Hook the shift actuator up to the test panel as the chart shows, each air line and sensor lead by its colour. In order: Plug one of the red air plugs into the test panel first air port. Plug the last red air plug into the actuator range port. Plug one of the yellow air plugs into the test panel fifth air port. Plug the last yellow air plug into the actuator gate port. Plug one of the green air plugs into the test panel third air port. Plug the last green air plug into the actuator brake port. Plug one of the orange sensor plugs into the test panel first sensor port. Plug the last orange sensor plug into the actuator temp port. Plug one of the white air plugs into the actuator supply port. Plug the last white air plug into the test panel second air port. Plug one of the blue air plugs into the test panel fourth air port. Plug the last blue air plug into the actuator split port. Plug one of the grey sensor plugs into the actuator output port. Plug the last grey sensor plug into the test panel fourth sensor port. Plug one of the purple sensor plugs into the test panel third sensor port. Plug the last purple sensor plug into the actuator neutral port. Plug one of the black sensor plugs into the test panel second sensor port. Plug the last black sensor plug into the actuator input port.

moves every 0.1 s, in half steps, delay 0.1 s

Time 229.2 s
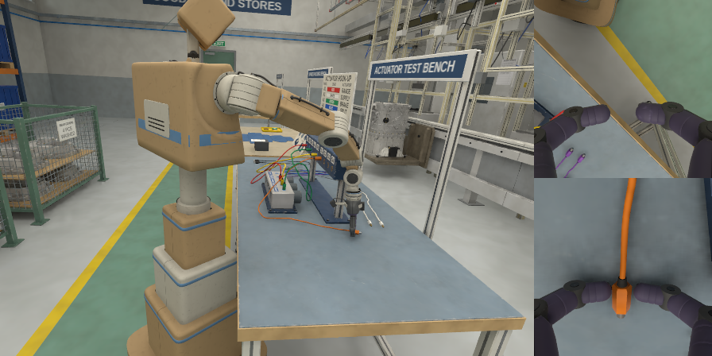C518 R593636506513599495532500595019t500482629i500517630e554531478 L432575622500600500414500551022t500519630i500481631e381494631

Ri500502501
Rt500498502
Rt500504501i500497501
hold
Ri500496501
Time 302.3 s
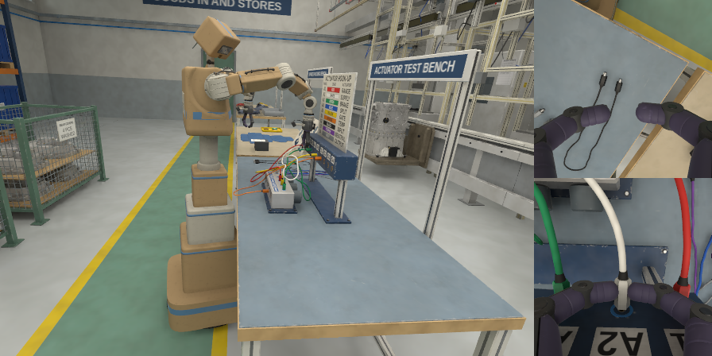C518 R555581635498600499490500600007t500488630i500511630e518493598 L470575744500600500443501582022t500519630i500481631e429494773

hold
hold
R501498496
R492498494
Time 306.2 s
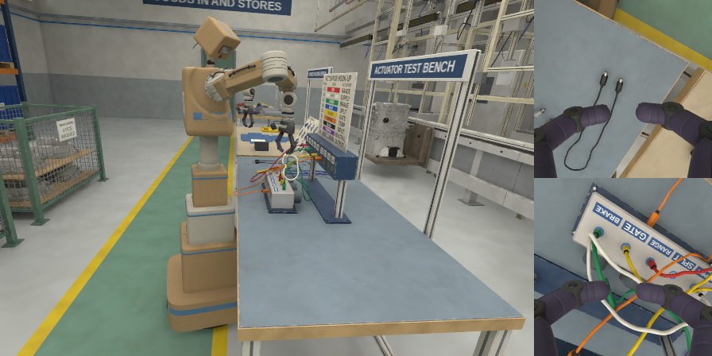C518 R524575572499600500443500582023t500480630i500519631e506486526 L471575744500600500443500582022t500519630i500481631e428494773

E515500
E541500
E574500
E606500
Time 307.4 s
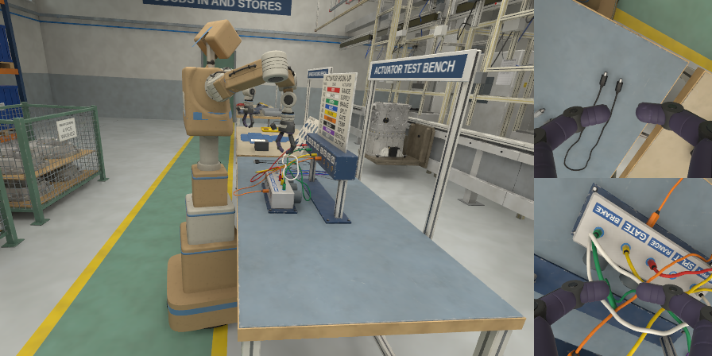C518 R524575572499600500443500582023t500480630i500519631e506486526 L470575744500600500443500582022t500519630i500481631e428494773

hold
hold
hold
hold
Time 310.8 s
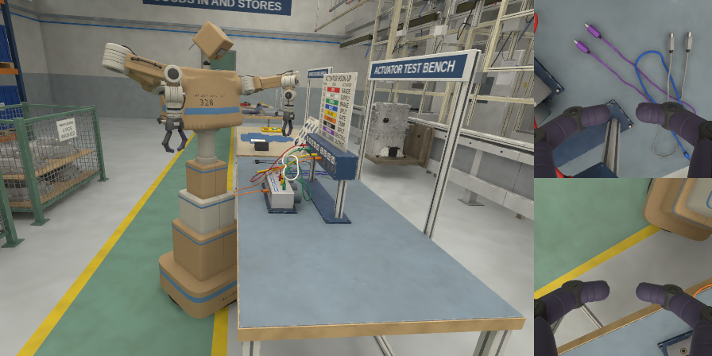C518 R408575551499600500545500589023t500480630i500519631e358486544 L532575681500600500545500589022t500519630i500481631e537494732

hold
hold
hold
L504528528500500502500t500502500i500498500e496506517
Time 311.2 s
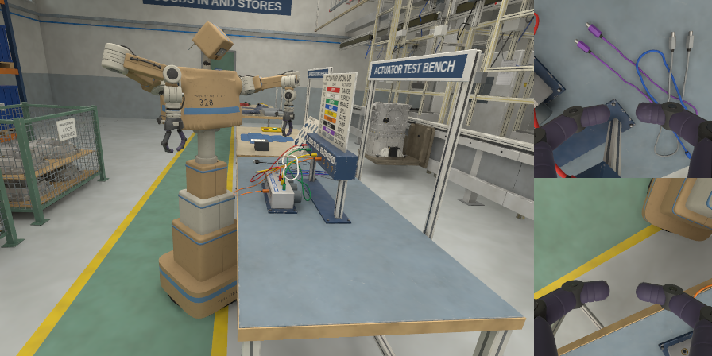C518 R407575551499600501545500589023t500480630i500519631e358486544 L532575681500600500545500589022t500519630i500481631e537494732

L512562555503500504500e493514537
L516582573503498506500e490532548
L517592580503498508500e489550550
L517596584503498510500
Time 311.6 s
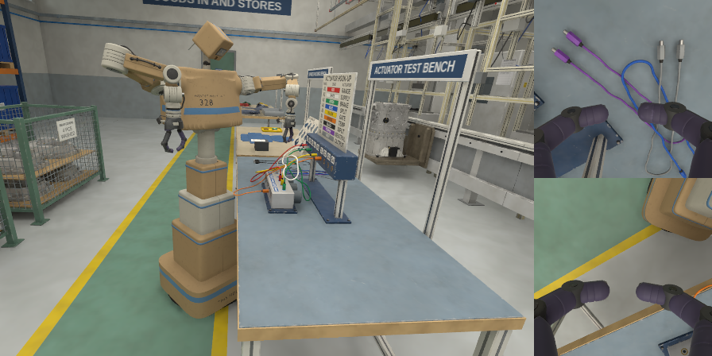C518 R407575551499600501545500589023t500480630i500519631e358486544 L536592694495600502544501590026t500521630i500479631e535500741

L517596582505498509500
Re504500499 L516598573505498507500e493548519
L512600559503498506500e497552505
L507590535502498502500e501546492
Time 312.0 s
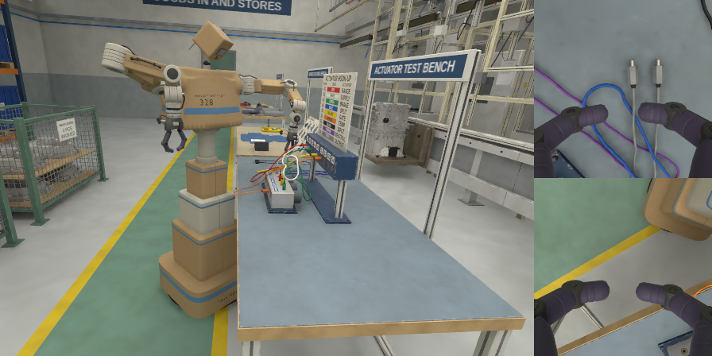C518 R407575551499600500545500589023t500480630i500519631e358486544 L539614710487599505543500590026t500521630i500479631e534511746

L502572512
L498542500500500500500
hold
L496498501
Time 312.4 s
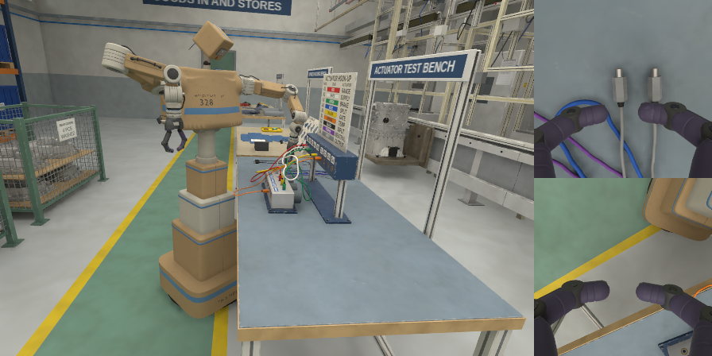C518 R408575551499600500545500589023t500480630i500519631e358486544 L540624711487599506542500591026t500521630i500479631e535516743

hold
L498500500t500498500i500501500
L496518499500498498500t500496499i500504499
L494536499500496498500t500499500i500501500
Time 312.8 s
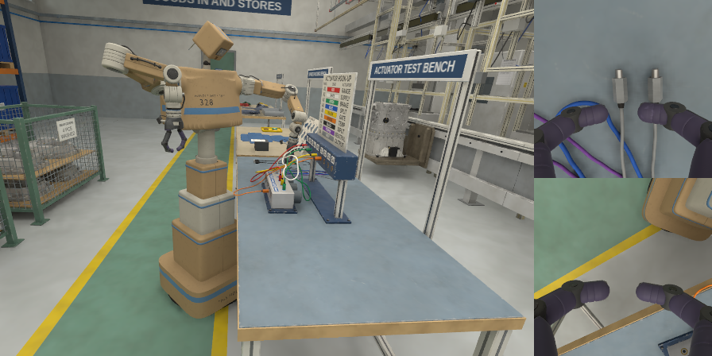C518 R407575551499600500545500589023t500480630i500519631e358486544 L540625711487599506542500591025t500520630i500479631e535516743

L494540499t500498499i500503499
L496536499t500501500i500500501
L498530500
L498524500
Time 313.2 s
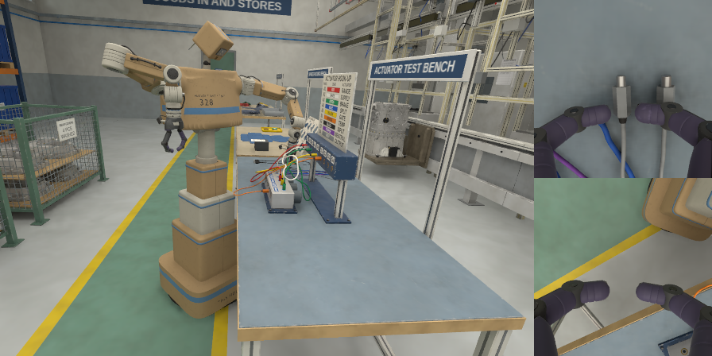C518 R408575551499600500545500589023t500480630i500519631e358486544 L539633711487599506541500591021t500519629i500482630e535520739

L498518500
Lt500500503
hold
Lt500500504
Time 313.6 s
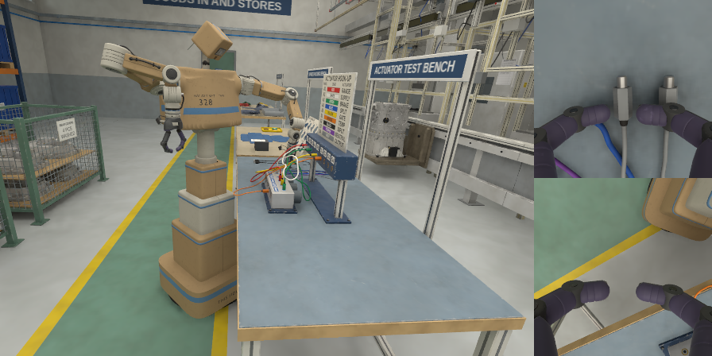C518 R407575550499600501545500589023t500480630i500519631e359486544 L539634711489599508541497591022t500519628i500481631e536522737

L498514502t500495503i500506499
L498508502
L498504502492500503500
L498504500t500496501i500505500
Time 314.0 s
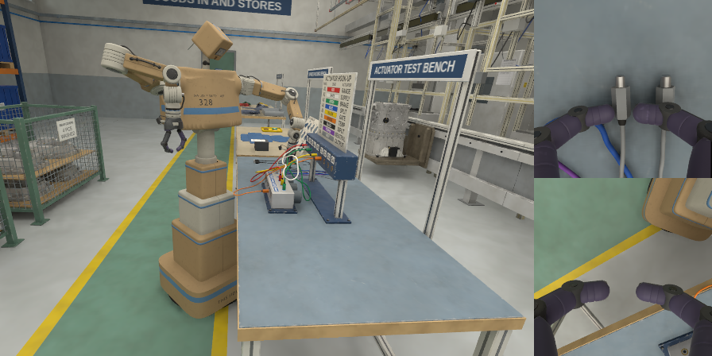C518 R407575551499600501545500589023t500480630i500519631e359486544 L539633711489599508540497591014t500516630i500486630e535521738

Lt500496500i500505500
Lt500496500
Lt500500499i500501500
Lt500496498i500506496
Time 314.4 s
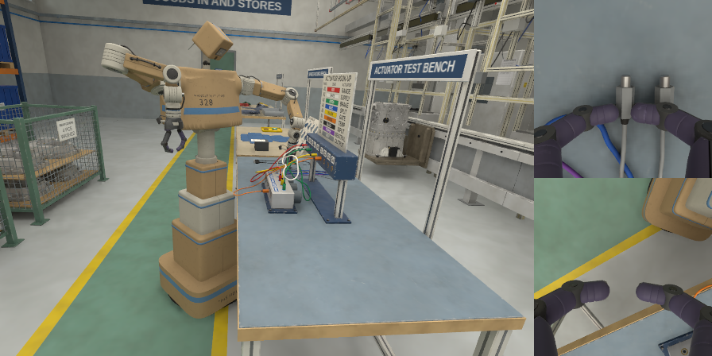C518 R407575551499600501545500589023t500480630i500519631e359486544 L539633711489599507540498591010t500515630i500488631e535521739

Lt500493496i500512492
Lt500490495i500516489
Li500515490
L498506498t500489495i500516490
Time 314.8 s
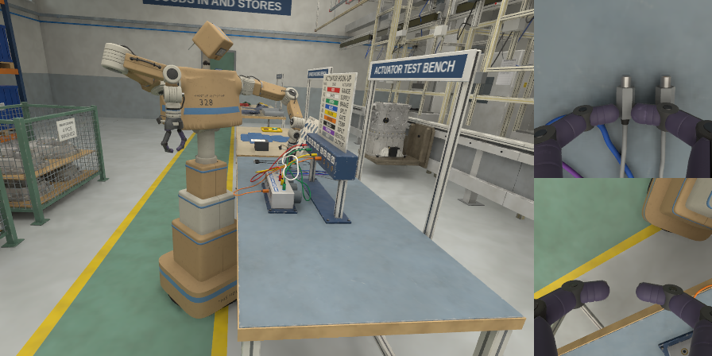C518 R407575551499600501545500589023t500480630i500519631e359486544 L539633711489599507540499591010t500515629i500489631e535521739

L495504493
L494504485
L493502481
L493502479
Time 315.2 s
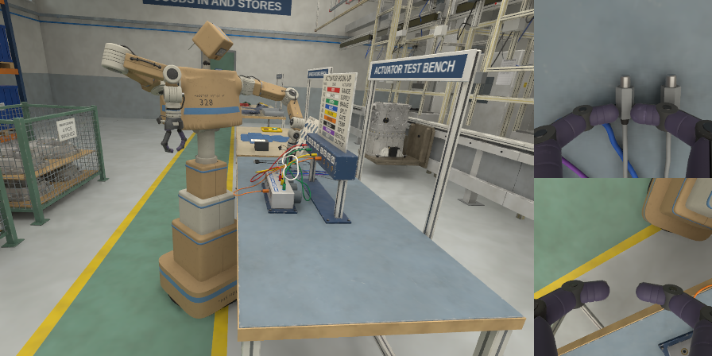C518 R407575551499600501545500589023t500480630i500519631e359486544 L538634709488599506540499591010t500515629i500488631e536521738

hold
L495500493
Lt500490496i500517488
hold
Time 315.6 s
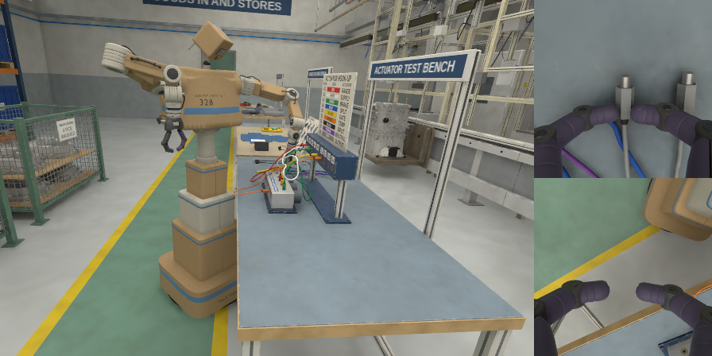C518 R407575551499600500545500589023t500480630i500519631e359486544 L538634707488599506540500591010t500514629i500488631e536522736

L498498500500500500500
hold
L498498500
hold
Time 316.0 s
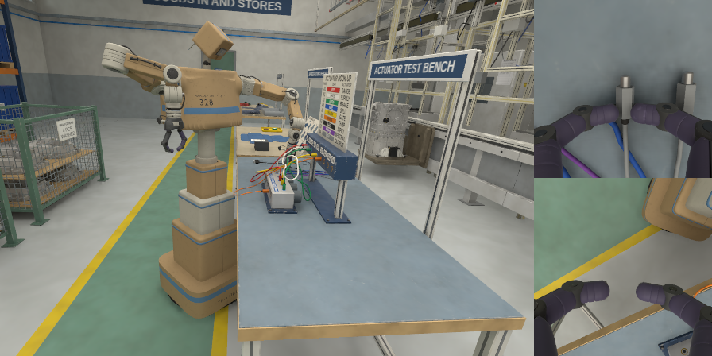C518 R407575551499600500545500589023t500480630i500519631e358486544 L538633707488599506541499591010t500515630i500489631e536522736

L498498500
hold
hold
hold
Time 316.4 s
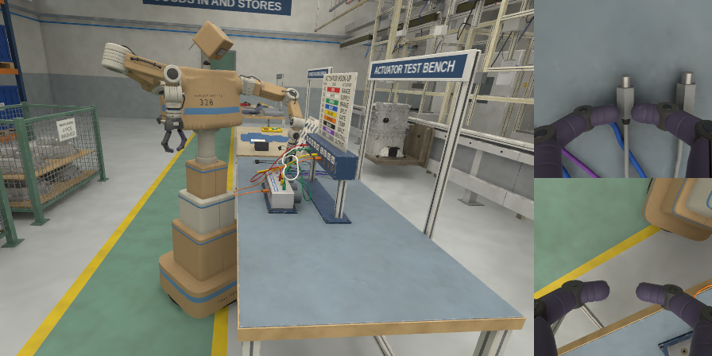C518 R407575551499600500545500589023t500480630i500519631e358486544 L538633707488599506541500591009t500515630i500489630e536522736

Li500515491
Lt500495497i500508496
Lt500501500i500500501
Lt500503500i500498500
Lt500505500i500495500
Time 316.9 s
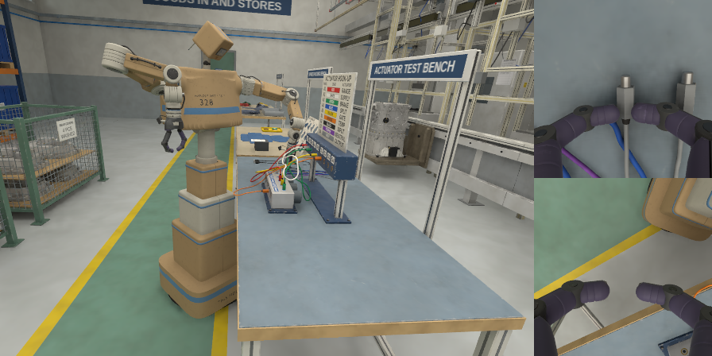C518 R407575551499600500545500589023t500480630i500519631e358486544 L538633707488599506541500591010t500516630i500489630e536522736

Lt500506501i500492500
Lt500502500
Lt500499500
hold
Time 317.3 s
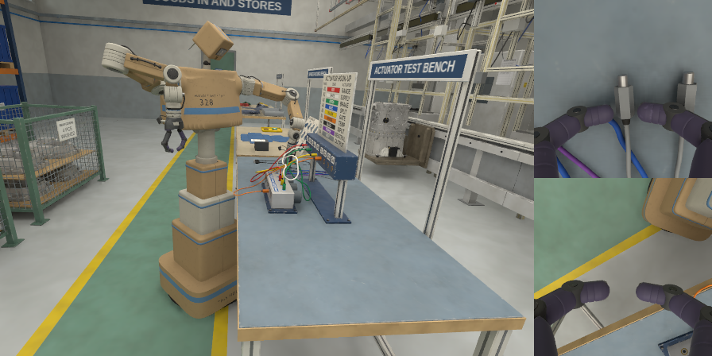C518 R407575551499600500545500589023t500480630i500519631e358486544 L538634707488599506541500591022t500521631i500483630e536522736

hold
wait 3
L500496502
hold
hold
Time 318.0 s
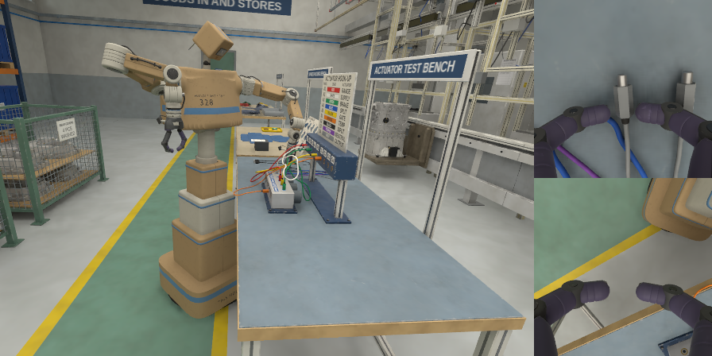C518 R407575551499600500545500589023t500480630i500519631e358486544 L538633707488599506540500591021t500519630i500481630e536522737

L498500500
L495512497
L493520495
L495514497
hold
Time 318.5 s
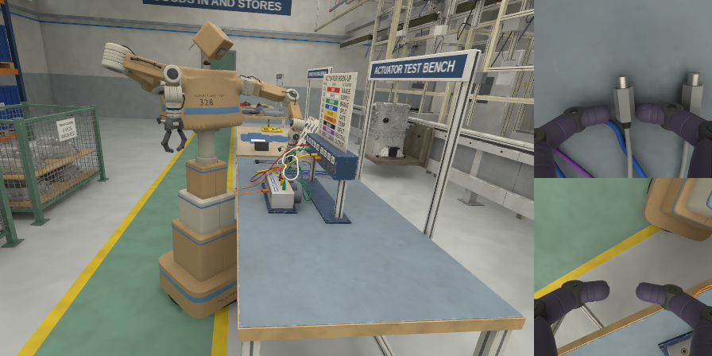C518 R407575551499600500545500589023t500480630i500519631e358486544 L538636706488599506540500591020t500519630i500482629e536523735

L496506501i500499502
Li500498503
L498506502500500502500t500501502
Lt500496502i500502503
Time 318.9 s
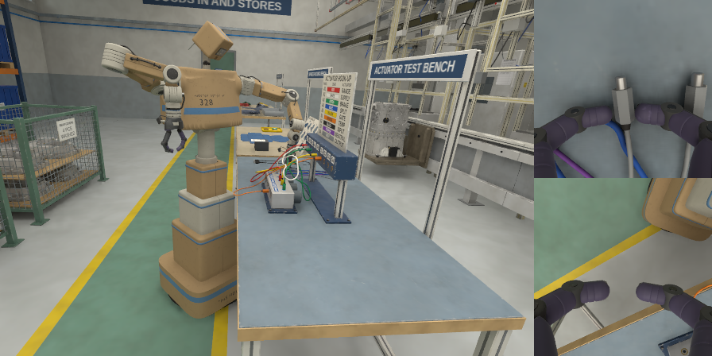C518 R407575551499600501545500589023t500480630i500519631e359486544 L538636706488599505540500592019t500518629i500483629e536523735

Lt500496501i500503502
L496506503500500500500
Lt500502501i500500501
Lt500498499i500505498
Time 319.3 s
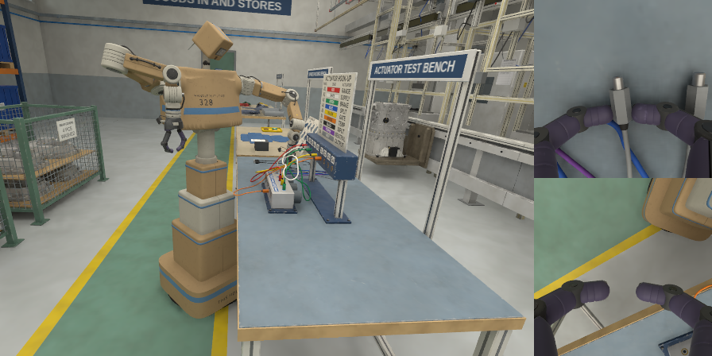C518 R407575550499600501545500589023t500480630i500519631e359486544 L538636706488599505540501592015t500515629i500484629e536523735

L499506504t500494497i500511495
Lt500491496i500514493
hold
hold
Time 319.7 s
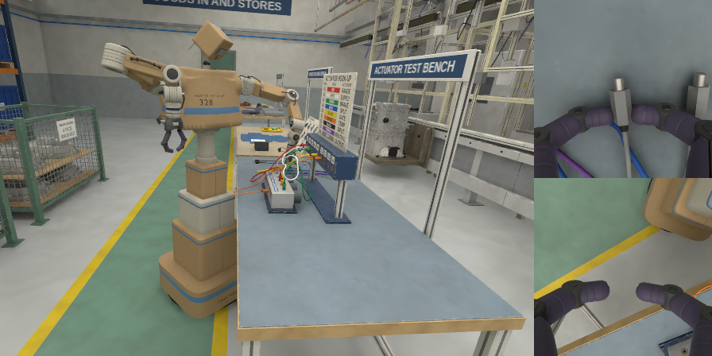C518 R407575551499600501545500589023t500480630i500519631e359486544 L537636706488599505540501592011t500514628i500486628e536523735

Li500513495
L499494504
L499476504
L505458491500492500500
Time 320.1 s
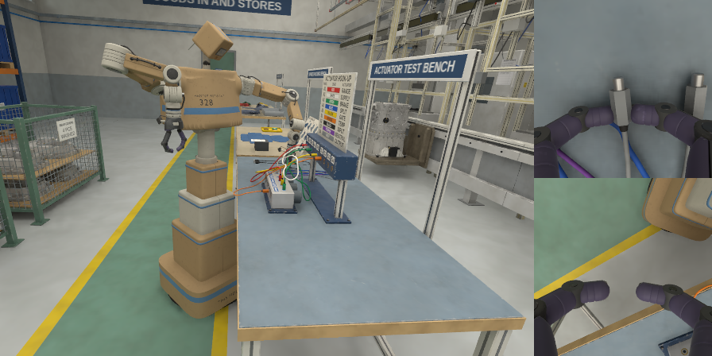C518 R408575551499600501545500589023t500480630i500519631e358486544 L538634706487599505540500592011t500514628i500486628e536522736

L513446476502478500500t500495498i500510497
L521460461502466500500t500494497i500511495
L527486448500462502500t500492496i500513494
L524512456500466502500t500491495i500514492
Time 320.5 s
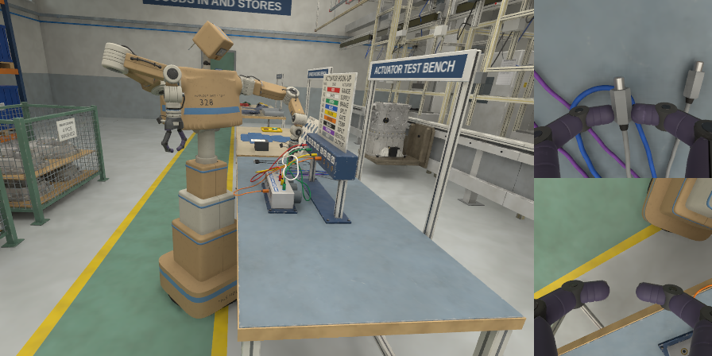C518 R407575551499600500545500589023t500480630i500519631e358486544 L542627699486599503520500598011t500514629i500486629e537520733

L513530474502474500500
L505536491500484498500t500492496i500513494
L500532500t500493497i500511495
L498522502t500492496i500513494
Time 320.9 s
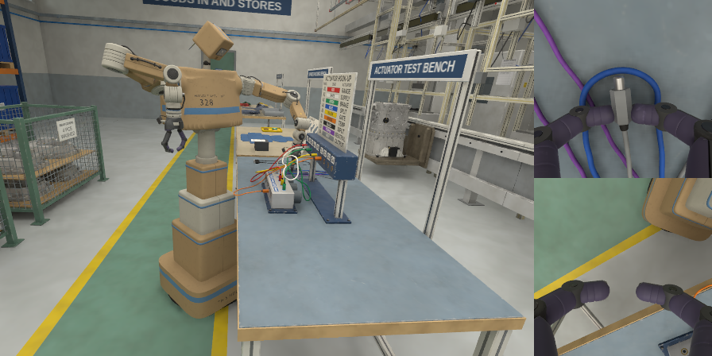C518 R407575551499600500545500589023t500480630i500519631e358486544 L544634695486599501507500600011t500514629i500486629e537525728

L498508500t500493497i500511495
Lt500496498i500507497
Lt500495498i500508497
Lt500494497i500510496
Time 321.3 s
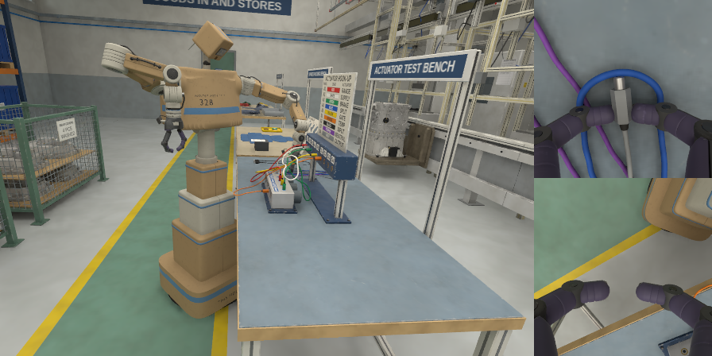C518 R407575551499600500545500589023t500480630i500519631e358486544 L544635695486599501507500600012t500514629i500486630e537526728

Lt500492496i500511494
L498498500i500512494
hold
hold
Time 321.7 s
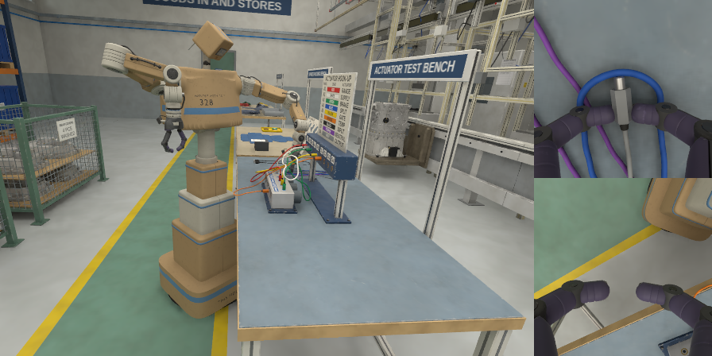C518 R407575551499600501545500589023t500480630i500519631e358486544 L544635695486599501507500600011t500514629i500487629e537526728

L498498502
hold
L498498500
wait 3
Lt500496498i500507497
Lt500502500i500499500
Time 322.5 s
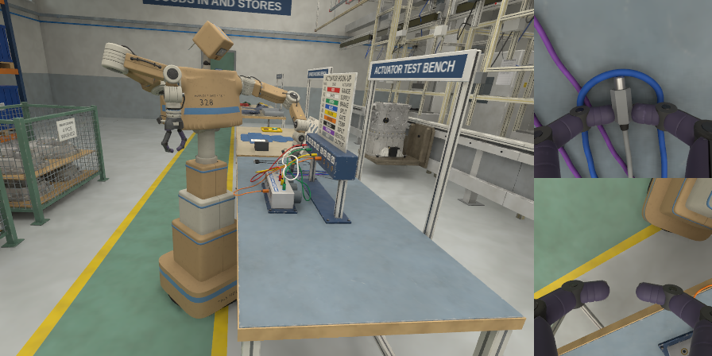C518 R407575551499600500545500589023t500480630i500519631e358486544 L544635695486599501507500600011t500514629i500487629e537526728

Lt500506501i500494501
Lt500506501i500493501
Lt500505500i500493501
Li500494501
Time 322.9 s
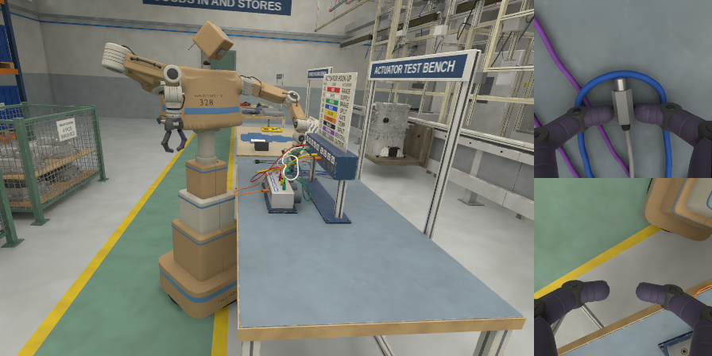C518 R407575551499600500545500589023t500480630i500519631e358486544 L544635695486599501507500600021t500520630i500482630e537526728

Lt500503500
hold
Lt500501501
Li500498501
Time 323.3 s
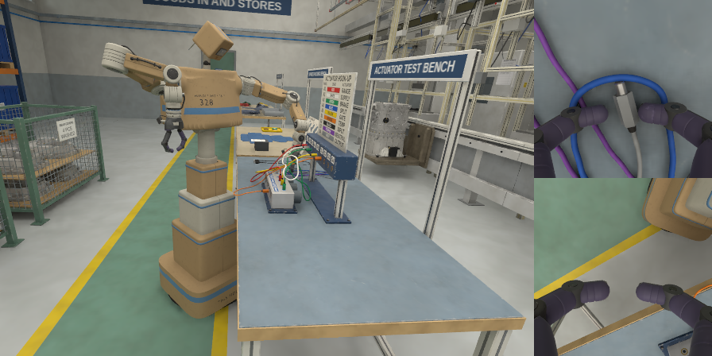C518 R407575551499600500545500589023t500480630i500519631e358486544 L544635695486599501507500600026t500522630i500479630e537526728

hold
Lt500499500i500499500
Lt500497499i500504499
L498490502t500495498i500506498
